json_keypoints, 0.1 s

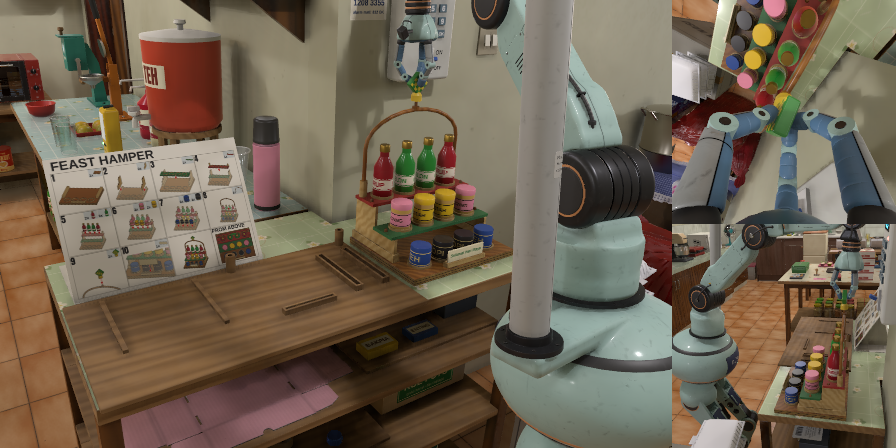R 563 -149 406, -6 -3 -100, 100 -5 -6, 10, tips 0 -15 146, 6 10 142, -6 11 142. Base. Camera -483 810 634, 75 -53 -40, -56 -82 3
{"arm": {"points": [571.2, -145.3, 525.3, 548.4, -148.6, 406.5, 578.5, -150.2, 404.6], "thumb": [0.0, -15.4, 146.2], "index": [6.0, 10.4, 142.0], "middle": [-5.6, 10.5, 142.2]}, "base": [0.0, 0.0, 0.000]}

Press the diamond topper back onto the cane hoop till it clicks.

{"arm": {"points": [571.1, -145.3, 520.8, 548.3, -148.6, 402.0, 578.7, -150.3, 400.2], "thumb": [0.0, 10.6, 130.2], "index": [-11.3, -8.0, 125.8], "middle": [12.9, -7.6, 125.7]}, "base": [0.0, 0.1, 0.000]}
